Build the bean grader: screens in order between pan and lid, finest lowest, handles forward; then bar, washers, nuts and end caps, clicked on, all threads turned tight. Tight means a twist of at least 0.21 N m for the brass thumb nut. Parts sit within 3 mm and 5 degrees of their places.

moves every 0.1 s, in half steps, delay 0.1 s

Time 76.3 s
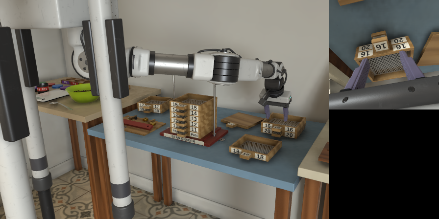C518 R612615559523592532419500558060e539545474

R501506502502500499500
R501500502
hold
R501502502
R501514502
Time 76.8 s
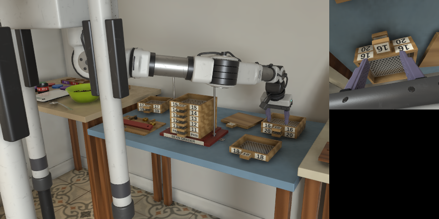C518 R613617560524591533419500559060e539547475

R501530504
R502540506e495516515
R502540506e496514518
R501532504
R503526501
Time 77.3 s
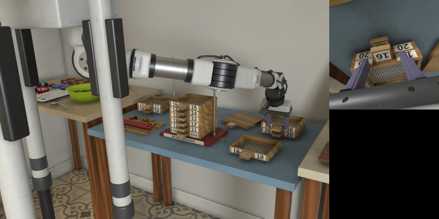C518 R614625561524591533419500559060e538551478

hold
R501504502
hold
R501500502500500500460
R501500502500500500460
R500500500500500500460
